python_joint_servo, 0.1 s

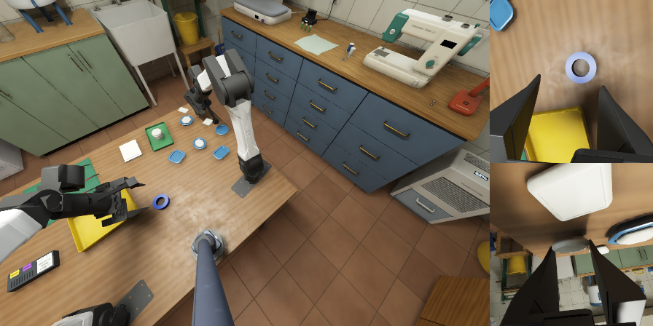R joints -16 21 110 11 79 -13, 505 -405 882, 64 1 -77, -1 100 1, 44. L joints 37 -6 121 45 72 95, 257 35 966, 6 -43 -90, -81 50 -29, 75. Camera -116 -51 1489, 33 -38 -86, -75 -66 0
right.servo_j([-0.283, 0.360, 1.917, 0.188, 1.378, -0.224])
right.gripper.move(0.044)
left.servo_j([0.644, -0.099, 2.120, 0.792, 1.260, 1.664])
left.gripper.move(0.075)

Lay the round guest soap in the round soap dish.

right.servo_j([-0.297, 0.238, 1.948, 0.262, 1.370, -0.229])
right.gripper.move(0.040)
